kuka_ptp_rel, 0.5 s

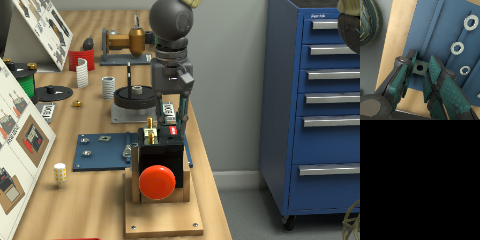R joints 153 1 3 118 -3 -35 -62, 642 -196 38, 0 0 -100, 92 -38 0, 22. Torso joints 523. Camera 1192 810 525, -46 -81 -38, -87 49 0

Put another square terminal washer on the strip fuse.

PTP_REL {A1 4.11, A2 -1.57, A3 2.95, A4 -6.43, A5 1.46, A6 -10.34, A7 2.57}
GRIP(0.0)
